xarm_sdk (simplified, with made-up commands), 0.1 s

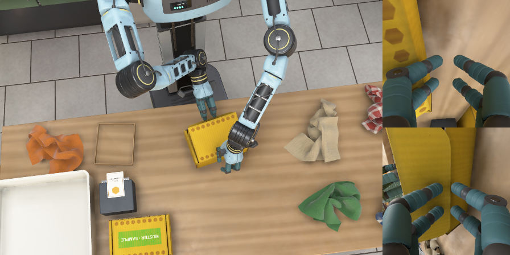R 385 -19 90, 74 3 -68, -68 -3 -74, 10, tips 19 -12 129, 19 14 131, -19 14 130, -19 -11 129. L 576 -10 70, 14 -20 -97, 99 4 13, 13, tips 19 17 131, 19 -12 130, -19 -18 131, -19 17 131. Base. Camera 863 -200 1411, -32 7 -94, 28 96 -2
right.set_servo_cartesian([384.7, -18.9, 89.8, -132.5, 0.0, -87.5])
right.set_gripper_position(73)
right.move_thumb(18.5, -11.8, 129.5)
right.move_index(18.6, 14.1, 130.6)
right.move_middle(-18.6, 14.0, 130.3)
right.move_ring(-18.6, -11.2, 129.2)
left.set_servo_cartesian([576.5, -9.9, 70.3, 172.3, 11.9, 90.8])
left.set_gripper_position(101)
left.move_thumb(18.6, 17.1, 131.0)
left.move_index(18.6, -12.4, 129.8)
left.move_middle(-18.6, -18.4, 131.2)
left.move_ring(-18.6, 17.4, 130.6)
base.move(0.0, 0.0, 0.0)

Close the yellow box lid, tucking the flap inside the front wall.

right.set_servo_cartesian([392.9, -19.9, 88.1, -132.4, 0.0, -87.4])
right.set_gripper_position(146)
right.move_thumb(18.5, -19.8, 132.4)
right.move_index(18.6, 15.8, 131.4)
right.move_middle(-18.6, 15.6, 130.4)
right.move_ring(-18.6, -21.7, 132.1)
left.set_servo_cartesian([573.0, -10.6, 64.9, 172.2, 12.1, 91.2])
left.set_gripper_position(281)
left.move_thumb(18.5, 17.8, 131.2)
left.move_index(18.6, -36.5, 133.7)
left.move_middle(-18.6, -19.3, 131.2)
left.move_ring(-18.6, 17.7, 130.6)
base.move(-0.2, 0.0, 0.0)
